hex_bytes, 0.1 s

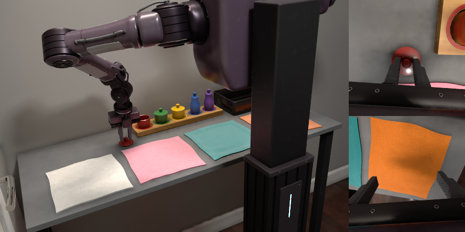R 400 492 1344, -5 100 -2, 77 5 64, 110. L -232 615 1205, -8 98 20, 92 0 38, 23. Base. Camera 646, -3 41 91, 100 7 0

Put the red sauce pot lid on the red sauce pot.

8008008008008008000008027FF80A800800800D1E800800800
